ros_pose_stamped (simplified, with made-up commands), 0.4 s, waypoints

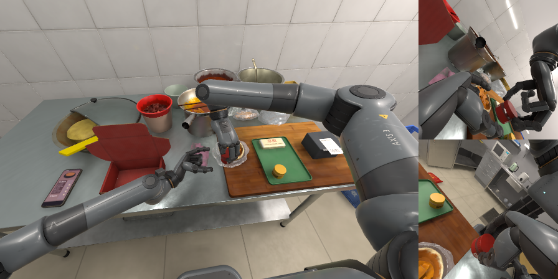R 492 -131 173, 0 2 -100, -97 -25 0, 38, tips 17 21 123, 26 75 124, 6 76 125, -14 43 56. L 491 -55 141, -2 -100 1, -99 2 12, 53, tips 16 1 123, 28 -93 125, 6 -43 74, -13 -40 66. Base. Head -8 46. Camera 131 -11 629, 69 -10 -72, -14 -99 0
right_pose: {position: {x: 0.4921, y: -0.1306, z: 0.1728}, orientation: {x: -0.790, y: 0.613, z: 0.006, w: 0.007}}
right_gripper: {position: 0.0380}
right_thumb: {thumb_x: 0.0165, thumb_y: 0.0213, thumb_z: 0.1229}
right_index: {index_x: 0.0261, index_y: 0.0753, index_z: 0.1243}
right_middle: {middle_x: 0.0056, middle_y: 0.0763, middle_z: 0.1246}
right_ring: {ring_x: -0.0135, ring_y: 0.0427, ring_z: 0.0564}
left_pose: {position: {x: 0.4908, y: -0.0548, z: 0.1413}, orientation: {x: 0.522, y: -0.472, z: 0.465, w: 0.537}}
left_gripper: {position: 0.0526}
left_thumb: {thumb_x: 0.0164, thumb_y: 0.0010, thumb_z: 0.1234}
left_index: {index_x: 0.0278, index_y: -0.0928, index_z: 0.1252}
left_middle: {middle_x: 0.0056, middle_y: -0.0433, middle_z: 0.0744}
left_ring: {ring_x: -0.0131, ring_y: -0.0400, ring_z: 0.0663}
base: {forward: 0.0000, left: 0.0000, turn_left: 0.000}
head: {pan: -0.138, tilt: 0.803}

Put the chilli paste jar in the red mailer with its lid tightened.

right_pose: {position: {x: 0.4898, y: -0.1180, z: 0.1754}, orientation: {x: -0.870, y: 0.492, z: 0.007, w: 0.006}}
right_gripper: {position: 0.0228}
right_thumb: {thumb_x: 0.0198, thumb_y: 0.0464, thumb_z: 0.1159}
right_index: {index_x: 0.0251, index_y: 0.0609, index_z: 0.1215}
right_middle: {middle_x: 0.0056, middle_y: 0.0623, middle_z: 0.1208}
right_ring: {ring_x: -0.0133, ring_y: 0.0420, ring_z: 0.0569}
left_pose: {position: {x: 0.4903, y: -0.0547, z: 0.1413}, orientation: {x: 0.522, y: -0.472, z: 0.465, w: 0.537}}
left_gripper: {position: 0.0527}
left_thumb: {thumb_x: 0.0160, thumb_y: 0.0008, thumb_z: 0.1234}
left_index: {index_x: 0.0281, index_y: -0.0928, index_z: 0.1252}
left_middle: {middle_x: 0.0056, middle_y: -0.0433, middle_z: 0.0745}
left_ring: {ring_x: -0.0133, ring_y: -0.0400, ring_z: 0.0664}
